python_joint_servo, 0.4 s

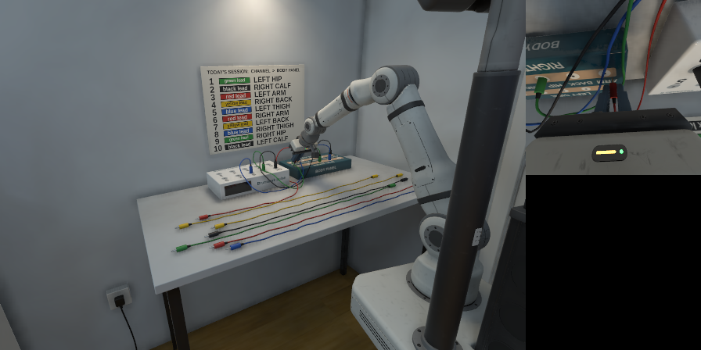R joints -12 27 93 -1 20 1, 744 146 83, 64 13 -76, -20 98 0, 13. Torso joints 270. Base. Camera -399 573 427, 92 -22 -32, -24 -97 -4
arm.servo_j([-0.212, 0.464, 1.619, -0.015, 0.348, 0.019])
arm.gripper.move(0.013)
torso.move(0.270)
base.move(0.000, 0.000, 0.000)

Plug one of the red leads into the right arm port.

arm.servo_j([-0.189, 0.421, 1.673, 0.031, 0.337, -0.041])
arm.gripper.move(0.000)
